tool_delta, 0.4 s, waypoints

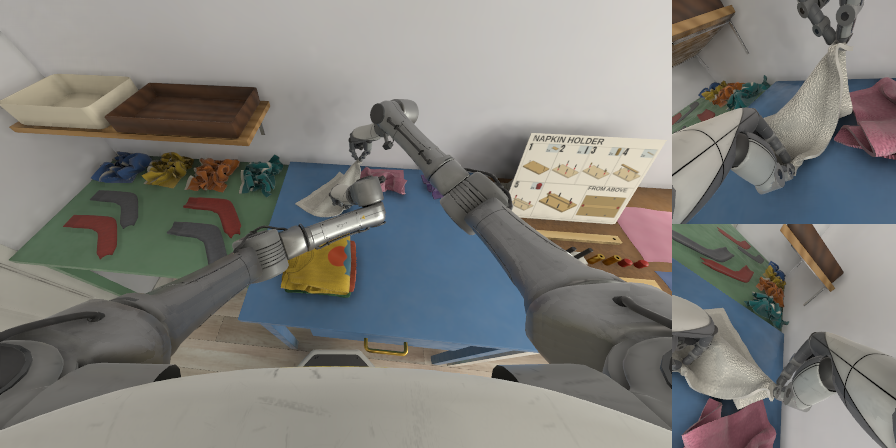R 86 539 699, 1 98 17, -92 -6 39, 0, tips 17 43 134, 19 60 135, 7 49 68, -11 46 60. L 33 662 567, 8 98 16, 78 4 -62, 0, tips 17 -41 132, 18 -58 133, 7 -48 69, -11 -46 61. Base. Head 0 54. Camera 1457, 0 81 58, 100 0 0

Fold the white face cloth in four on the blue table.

R500500500t501515494i502486494m500500500r500500500 L499495503500500500501t501488496i502511496m500500500r500499500 B500500500
